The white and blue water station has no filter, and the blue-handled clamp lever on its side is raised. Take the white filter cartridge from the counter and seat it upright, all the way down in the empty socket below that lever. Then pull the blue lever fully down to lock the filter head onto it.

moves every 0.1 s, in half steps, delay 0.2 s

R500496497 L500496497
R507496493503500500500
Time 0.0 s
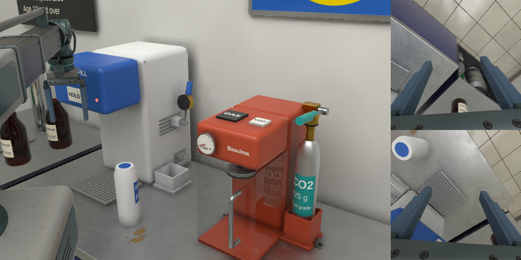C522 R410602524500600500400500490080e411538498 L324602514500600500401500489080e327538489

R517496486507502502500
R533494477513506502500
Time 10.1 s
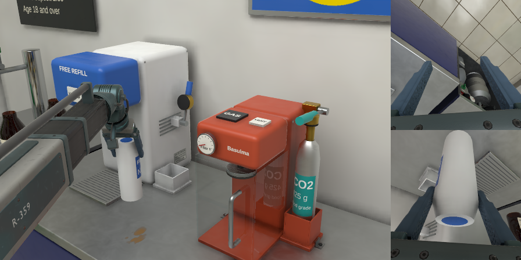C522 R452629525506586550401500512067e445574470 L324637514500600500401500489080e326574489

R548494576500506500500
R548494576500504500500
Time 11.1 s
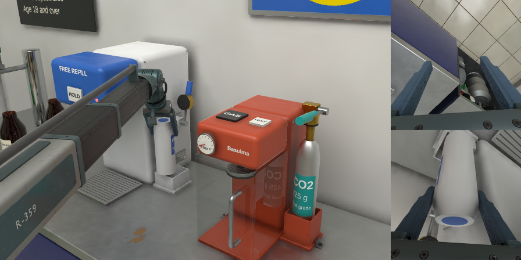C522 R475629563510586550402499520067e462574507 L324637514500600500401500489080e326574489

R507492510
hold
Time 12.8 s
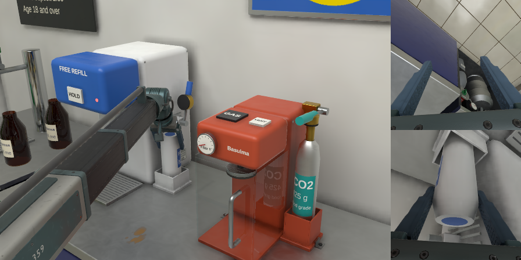C522 R478644568511586550402499522067e465590513 L324653514500600500401500489080e327590489

R500494497500500500500
hold
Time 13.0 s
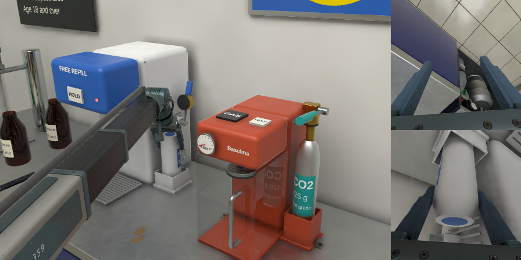C522 R478644568511586550402499522067e465590513 L324653514500600500401500489080e326590489

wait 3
R499496499500500500510
R499496499500500500506
hold
hold
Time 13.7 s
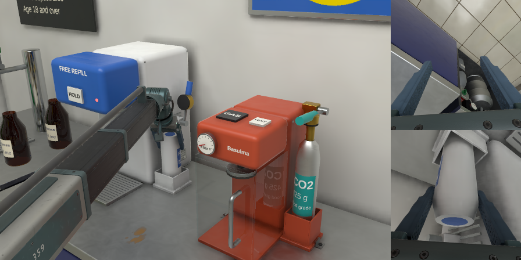C522 R478644568511586550402499522067e465590513 L324653514500600500401500489080e326590489

hold
hold
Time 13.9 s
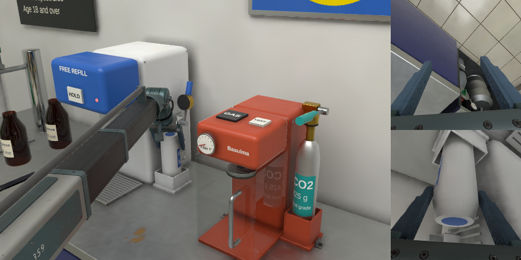C522 R478644568511586550402499522077e465590513 L324653514500600500401500489080e326590489

R500488497504500499500
R500478494516498496500
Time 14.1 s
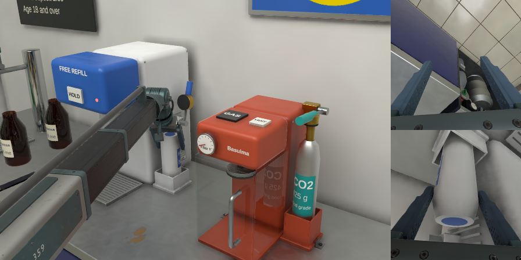C522 R478644568511586550402499522073e465590513 L324653514500600500401500489080e326590489

R499464490524500493504
R499452487531502492500
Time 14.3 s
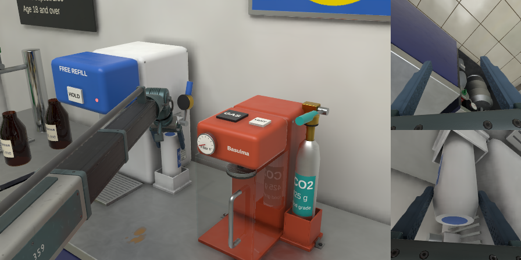C522 R478644568511585552402499522073e465590512 L324653514500600500401500489080e326590489

R499444490534504492471
R502438493537506492500
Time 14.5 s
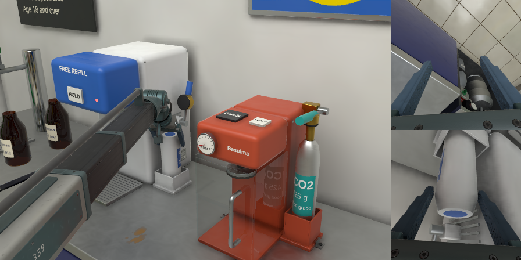C522 R478640567513579560402500522073e464590507 L324653514500600500401500489080e326590489

R504436493536508491500
R507434496536512491500
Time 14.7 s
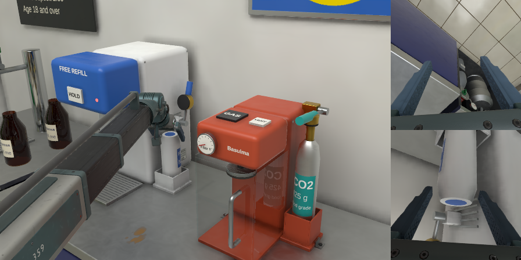C522 R478634567517570570403500523077e462590500 L324653514500600500401500489080e326590489

R508432500533514491500
R510432502533516491500
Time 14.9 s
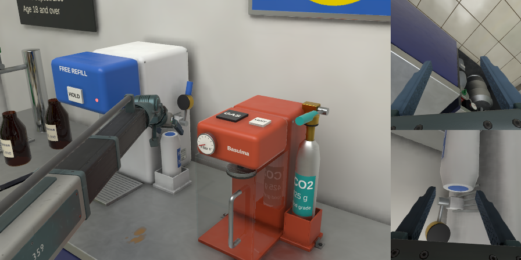C522 R479628566521560577404500527059e460590494 L324653514500600500401500489080e326590489

R513430504533516488500
R515426510531516486500
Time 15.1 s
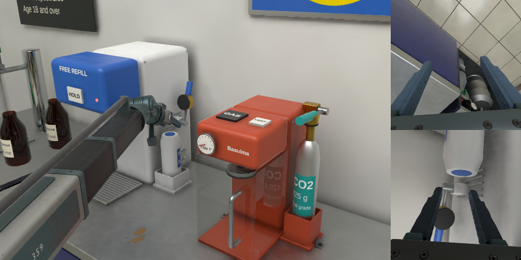C522 R480619567530546584406499534044e456590489 L324653514500600500401500489080e326590489

R518424519531516486500
R524424527531514486500
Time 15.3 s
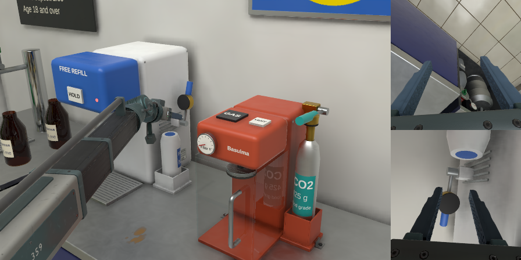C522 R481614567535537586407500538044e455590489 L324653514500600500401500489080e326590489

R532424542531512486500
R540428559529508486500
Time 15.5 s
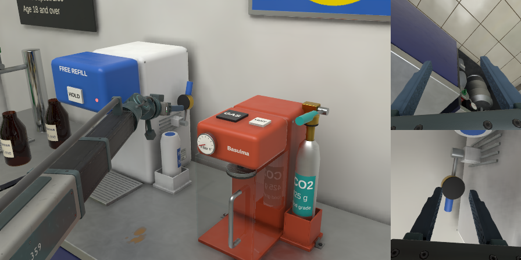C522 R483607570541526587410500543044e453590490 L324653514500600500401500489080e326590489

R544442569523504489500
R544464572513502493500
